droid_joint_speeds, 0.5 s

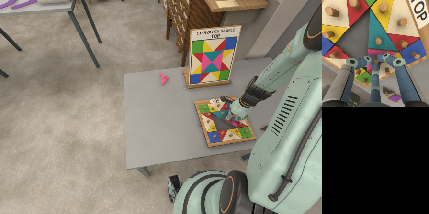R joints 32 32 125 12 18 24, 313 -213 36, -1 0 -100, 38 -92 0, 7, tips 0 -10 146, 11 6 147, -9 5 147. Torso joints 287. Base. Head -8 60. Camera 38 201 722, 49 -7 -87, -14 -99 0

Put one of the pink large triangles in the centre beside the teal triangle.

[0.00, 0.02, -0.01, 0.01, -0.01, 0.00, 0.92, 0.000, -0.028, 0.013, 0.035, 0.020, 0.018, -0.034, 0.020, 0.018, 0.000, 0.000, 0.000, 0.000, 0.00, 0.00]
